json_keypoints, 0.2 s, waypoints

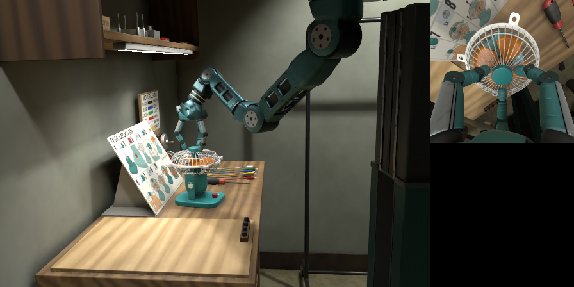R 464 -375 208, 0 0 -100, -99 -13 0, 52, tips 0 -34 153, 30 17 152, -29 17 153. Base. Camera 383 1102 495, 1 -98 -19, -100 0 -3
{"arm": {"points": [464.6, -374.4, 327.5, 499.9, -369.9, 207.5, 429.0, -379.2, 207.6], "thumb": [0.0, -34.1, 152.9], "index": [29.7, 17.1, 152.3], "middle": [-29.3, 16.9, 152.8]}, "base": [0.0, 0.0, 0.000]}

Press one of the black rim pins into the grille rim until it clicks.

{"arm": {"points": [460.1, -364.9, 346.6, 497.7, -362.3, 227.2, 426.9, -372.2, 226.1], "thumb": [0.0, -33.5, 152.9], "index": [30.0, 17.4, 152.3], "middle": [-29.2, 17.4, 152.8]}}
